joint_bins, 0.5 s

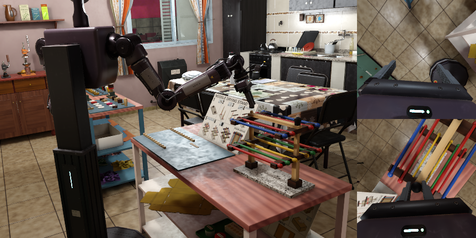R joints 6 28 65 90 -13 -98 36, 262 -751 341, 1 -37 -93, -100 -1 0, 28. L joints -2 -3 39 104 -4 -92 -35, 386 462 181, 13 9 -99, 0 -100 -9, 110. Torso joints 857. Base. Camera -1305 -993 725, 89 35 -27, 35 -93 -5

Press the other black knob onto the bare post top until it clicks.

125 128 126 127 129 130 130 3 128 128 128 128 128 128 128 255 128 128 128 128
